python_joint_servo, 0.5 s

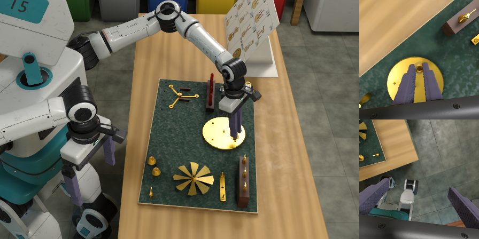R joints 153 32 -122 89 -40 99 -134, 398 -187 1197, 0 0 -100, 0 -100 0, 128. L joints 115 49 -123 78 -73 73 17, 571 358 940, 15 -2 -99, -12 -99 0, 16. Torso joints 332. Base. Camera 888 -716 2137, -31 62 -72, 88 47 2
right.servo_j([2.664, 0.556, -2.136, 1.558, -0.704, 1.729, -2.336])
right.gripper.move(0.128)
left.servo_j([2.004, 0.849, -2.138, 1.360, -1.283, 1.266, 0.292])
left.gripper.move(0.016)
torso.move(0.332)
base.move(0.000, 0.000, 0.000)

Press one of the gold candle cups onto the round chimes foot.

left.servo_j([1.983, 0.850, -2.145, 1.355, -1.297, 1.241, 0.300])
left.gripper.move(0.000)
